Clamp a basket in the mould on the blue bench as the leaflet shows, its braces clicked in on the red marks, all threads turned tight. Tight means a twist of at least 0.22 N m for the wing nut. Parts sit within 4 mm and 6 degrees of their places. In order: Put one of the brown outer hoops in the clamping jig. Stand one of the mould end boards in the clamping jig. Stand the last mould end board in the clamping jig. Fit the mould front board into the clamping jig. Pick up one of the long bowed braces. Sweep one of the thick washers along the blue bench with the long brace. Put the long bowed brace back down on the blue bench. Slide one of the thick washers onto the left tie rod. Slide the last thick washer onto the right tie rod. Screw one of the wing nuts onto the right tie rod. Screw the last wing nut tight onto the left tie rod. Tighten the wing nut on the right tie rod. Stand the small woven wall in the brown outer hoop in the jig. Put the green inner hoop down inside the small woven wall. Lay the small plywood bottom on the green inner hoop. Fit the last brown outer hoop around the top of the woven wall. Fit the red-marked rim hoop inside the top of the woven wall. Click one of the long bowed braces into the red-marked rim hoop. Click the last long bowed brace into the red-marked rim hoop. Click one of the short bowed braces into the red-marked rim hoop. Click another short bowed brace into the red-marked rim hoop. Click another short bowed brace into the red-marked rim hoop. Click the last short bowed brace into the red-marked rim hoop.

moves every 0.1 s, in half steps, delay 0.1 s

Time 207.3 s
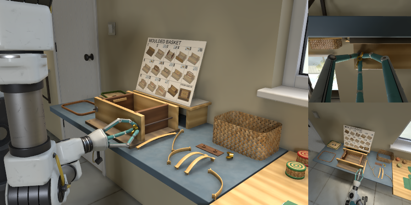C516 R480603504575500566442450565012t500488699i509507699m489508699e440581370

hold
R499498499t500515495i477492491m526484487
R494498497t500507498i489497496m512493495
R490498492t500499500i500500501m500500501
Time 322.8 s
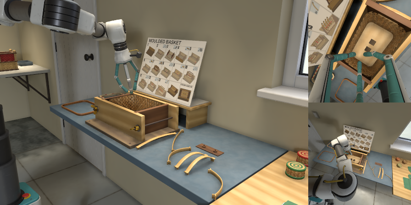C516 R469576567516597515427522436029t500479700i518511699m482510700e428493467

R416510604490498509500e539540594
R415522603491498508500e534538598
R416530602491500511500
R418538600491500511500
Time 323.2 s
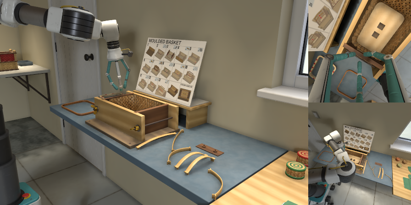C516 R455579584511599509426514434029t500478700i518511699m482510700e435500484

R419544599491500511500
R421548598491498511500
R421550598492498509500
R421552595492498509500
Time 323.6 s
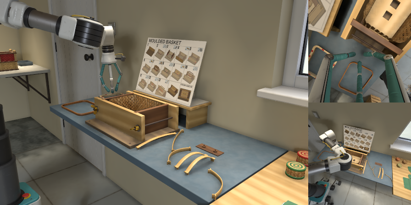C516 R441587601504600504426506433029t500478700i518511699m482510700e438508504

R421554595493500507500
R421552595496500504500
R420552596
R420550596e473536599
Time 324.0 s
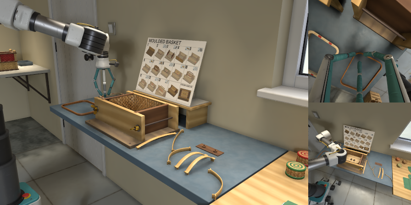C516 R428596617500600499426500433029t500478700i518511699m482510700e437516524

R418550595
R420550593
R423548588
R444534561
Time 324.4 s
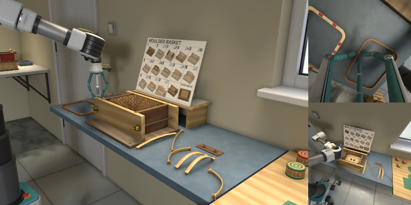C516 R415605633500600499426499433029t500478700i518511699m482510700e431522542

R470516532
hold
hold
hold
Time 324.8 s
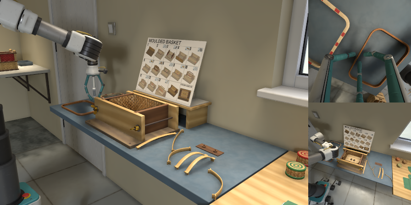C516 R409609639500600500426500433029t500478700i518511699m482510700e427526550

hold
R496526501500498500500
R493550501500494500500
R493550501
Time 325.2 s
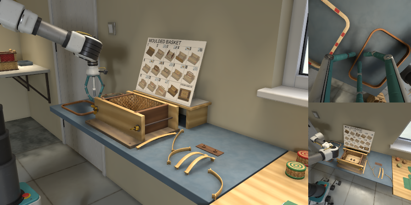C516 R409611639500600500426500432029t500478700i518511699m482510700e427526550

R496528501
hold
hold
hold
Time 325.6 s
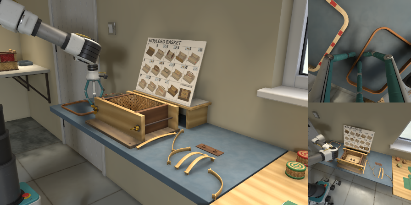C516 R409616639500600500428500431029t500478700i518511699m482510700e425529550

Rt500504500i498499501m503499500
Rt500506500i497498501m505497500
Rt500506500i496497500
Rt500506500i495497500m505497500
Rt500506500i495497500m505497500
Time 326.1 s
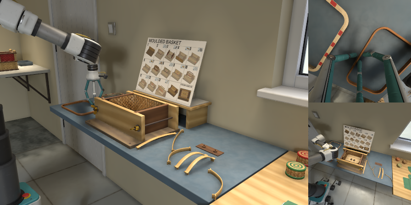C516 R409616639500600500428500431020t500484700i515509700m486508700e425529550

Rt500506500i495497500m505497500
Rt500506500i495497500m505497500
Rt500501499i495497499m501500499
Ri494496499m500500499
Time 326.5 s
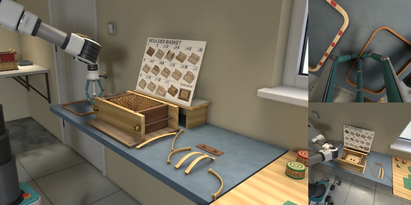C516 R409616639500600500428500431009t500490700i510506700m491506700e425529550

hold
Rt500503499i499498499m501498500
Rt500511496i491494495m510493496
Rt500519493i482488491m520488491
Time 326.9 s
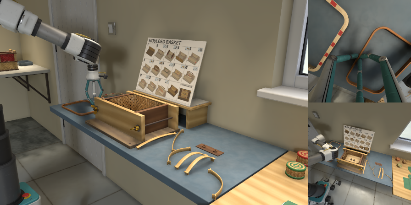C516 R409616639500600500428500431007t500488700i506505700m491506699e425529550

Rt500522491i477484488m523486488
Ri479484488m520485489
hold
Rt500520492i480484489m521486489
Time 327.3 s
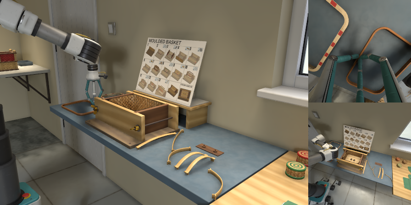C516 R409616639500600500428500431001t500491699i503504698m495505698e425529550

hold
hold
R499470499500506500500
R499442499500514500500i481483489
R500422494500530500500i478485488
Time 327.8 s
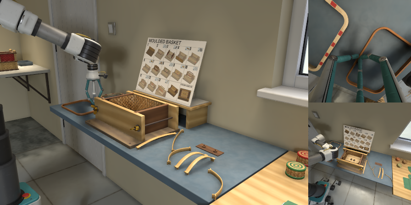C516 R409614639500600500427500432001t500491699i503504698m496505698e425529550

R501422489500548500500
R505426482500560500500
R508428476499564501500
R513432467499566501500
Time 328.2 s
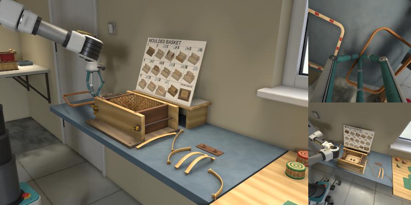C516 R410601637500600501411500455001t500491699i503505698m495505698e428525548

R516434461499566501500
R520440453500566500500
R521442446500566500500e521480449
R525446440499566499500
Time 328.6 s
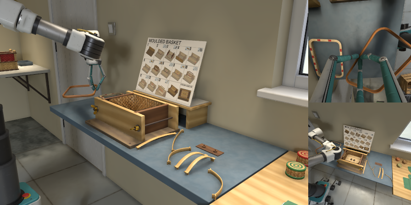C516 R413591631500600501400500492001t500491699i503505698m495505698e431523541

R528448438497566500500
R528454435499566501500
R529456431499566501500
R531460427500566500500
